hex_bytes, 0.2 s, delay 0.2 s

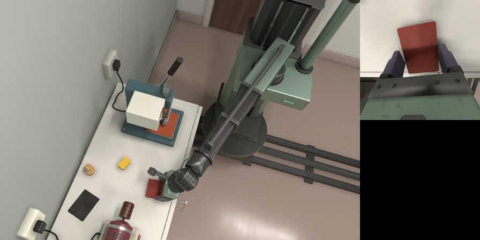R 52 1236 360, -43 90 6, 15 0 99, 73. Base. Camera 1269, 9 87 48, 100 -10 0

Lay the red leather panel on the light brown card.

7F18008208008008004AB800800800
